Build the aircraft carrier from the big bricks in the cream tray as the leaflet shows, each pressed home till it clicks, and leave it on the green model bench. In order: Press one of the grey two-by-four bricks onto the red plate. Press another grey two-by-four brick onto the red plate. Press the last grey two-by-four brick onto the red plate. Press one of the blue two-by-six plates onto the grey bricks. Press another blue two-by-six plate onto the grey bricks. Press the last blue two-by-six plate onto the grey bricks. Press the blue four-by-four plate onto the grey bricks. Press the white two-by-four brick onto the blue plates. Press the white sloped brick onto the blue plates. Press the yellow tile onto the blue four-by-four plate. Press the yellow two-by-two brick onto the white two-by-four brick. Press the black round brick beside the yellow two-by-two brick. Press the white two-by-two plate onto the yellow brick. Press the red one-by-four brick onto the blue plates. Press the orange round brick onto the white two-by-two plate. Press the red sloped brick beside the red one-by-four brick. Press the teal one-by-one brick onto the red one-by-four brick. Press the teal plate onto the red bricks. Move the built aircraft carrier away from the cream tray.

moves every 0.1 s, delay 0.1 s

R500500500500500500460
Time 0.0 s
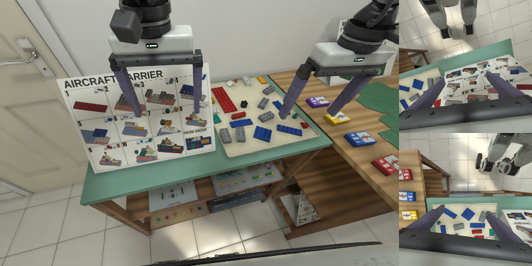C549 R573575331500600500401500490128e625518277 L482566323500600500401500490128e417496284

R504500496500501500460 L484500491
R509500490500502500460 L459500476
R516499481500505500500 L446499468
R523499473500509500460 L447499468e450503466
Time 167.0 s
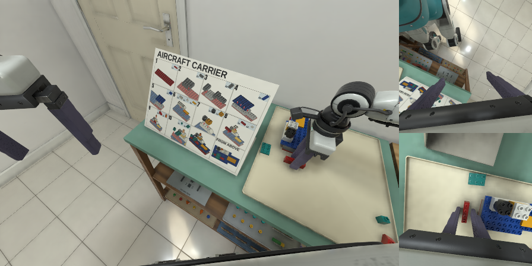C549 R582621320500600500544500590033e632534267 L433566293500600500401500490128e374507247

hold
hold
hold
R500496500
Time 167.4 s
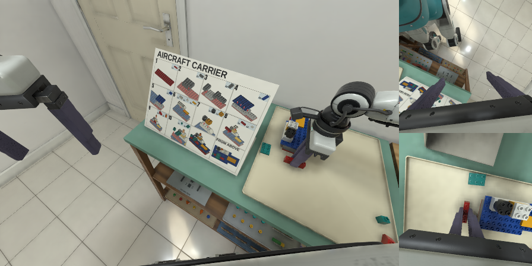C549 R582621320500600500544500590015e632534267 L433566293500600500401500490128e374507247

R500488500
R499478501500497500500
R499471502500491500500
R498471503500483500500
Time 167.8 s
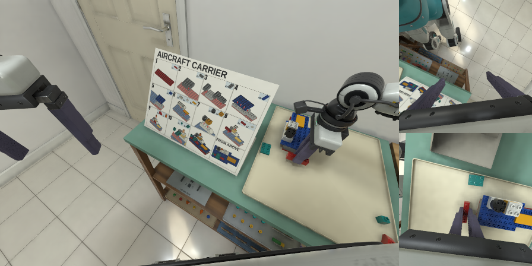C549 R582614321500600500540500592015e633533267 L433566293500600500401500490128e374507247

R498476506500475500500
R497482510499470499500
R495486513499470499500e493493514
R498488515500470500500e493492512
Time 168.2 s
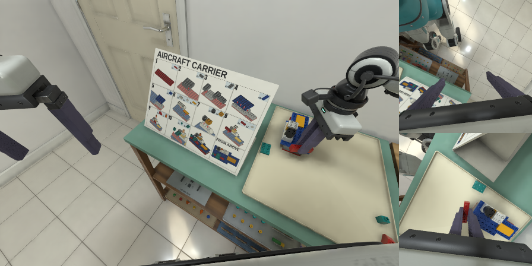C549 R581604323500600500508500600015e632531268 L433566293500600500401500490128e374507247

R504489515500469500500
R510490514500469500500
R514491512501470500500
R516493510501470500500
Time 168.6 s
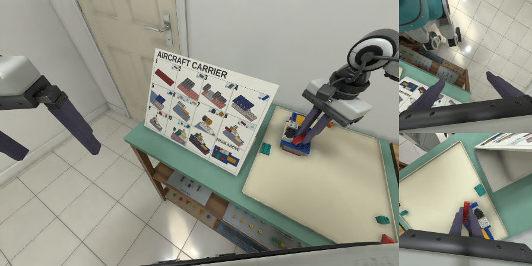C549 R583599330500600500457500590015e630528272 L433566293500600500401500490128e374507246

R518496509500469500500
R518502509500469499500
R515511508500470499500
R511519505500477500500
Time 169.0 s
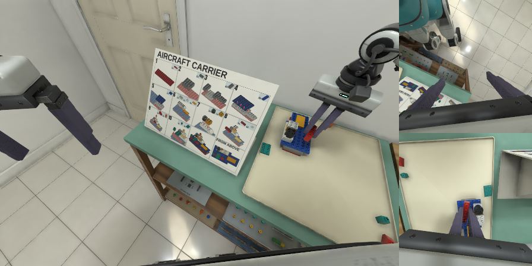C549 R590598334500600500424500565015e630529271 L433566293500600500401500490128e374507247

R506525502500488500500
R503525501e500502500
R500519501501499500500
R499510501
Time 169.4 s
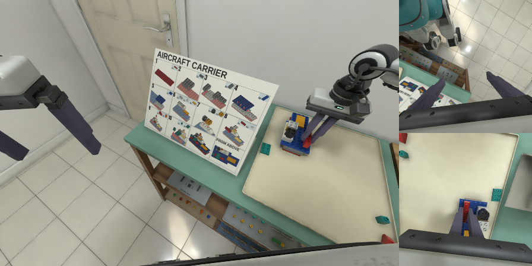C549 R593609335500600500412500547015e630531271 L433566293500600500401500490128e374507246

hold
R500501499
hold
hold
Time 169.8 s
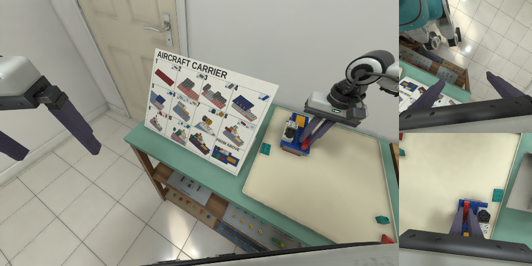C549 R593611335500600500411500547015e630531271 L433566293500600500401500490128e374507247

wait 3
R501501500
R501502500
R501503500
R500504500
R500507500
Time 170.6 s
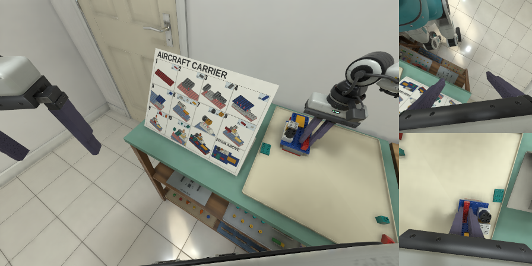C549 R593612335500600500412500547015e630532271 L433566293500600500401500490128e374507247

R500509501
R500512501
R500512501
R500512501500500500500
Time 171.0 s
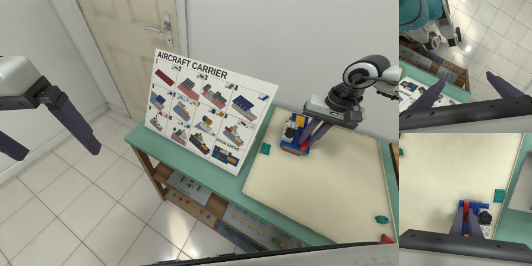C549 R593613336500600500411500546015e630532272 L433566293500600500401500490128e374507247

hold
R500507500
R500503500
R500502501
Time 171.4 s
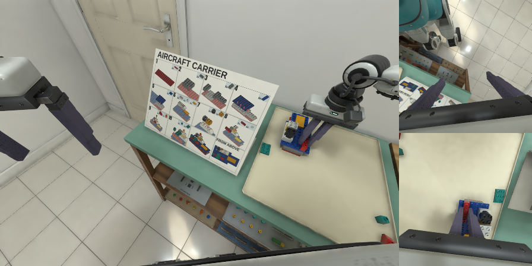C549 R593613335500600500411500547015e630532272 L433566293500600500401500490128e374507247

hold
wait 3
R500500500
hold
hold
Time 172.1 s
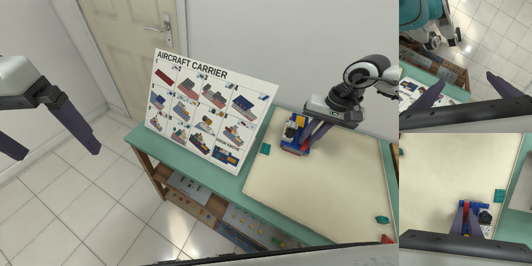C549 R593613335500600500411500546015e630532271 L433566293500600500401500490128e374507247

hold
R500500500500500500514
hold
hold
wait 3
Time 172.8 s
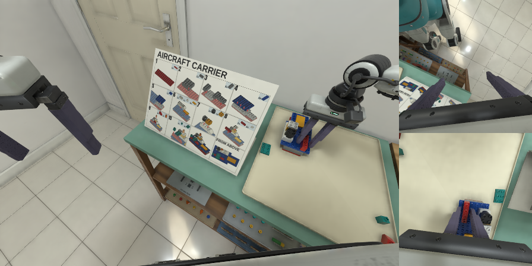C549 R593613335500600500411500546029e630532271 L433566293500600500401500490128e374507247

R500497501
R500489501
R505483504
R518481512500501500500
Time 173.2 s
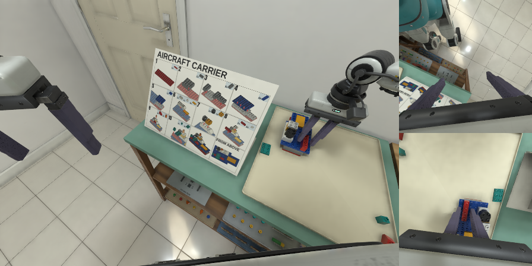C549 R593610336500600500411500546029e630532271 L433566293500600500401500490128e374507247

R531484521501503499500
R540494526501504499500
R544503529501504499500
R545507530502505499500
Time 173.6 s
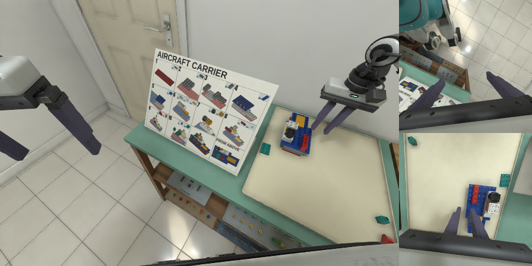C549 R608605345500600501414500550029e629531272 L433566293500600500401500490128e374507247

R544508530502505498500
R543509529502504498500
R539510527502504498500
R533510522502503498500
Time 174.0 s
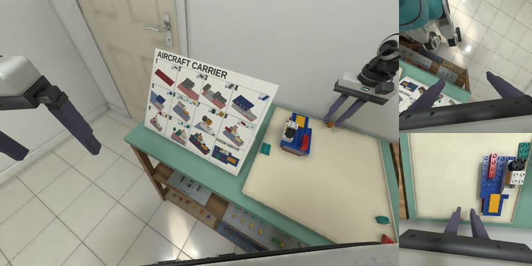C549 R627608358502600503417500556029e624533280 L433566293500600500401500490128e374507246

R524510517502502498500
R515511510
R507510505
R503506502
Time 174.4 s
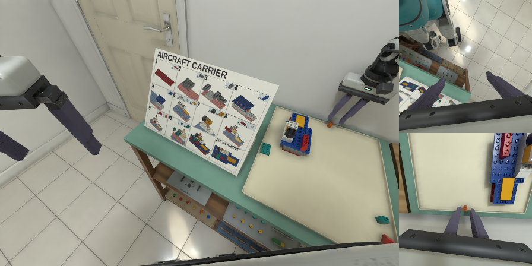C549 R636613364503600504419500558029e617536288 L433566293500600500401500490128e374507246

hold
hold
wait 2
R499504499500502500500
R499508499
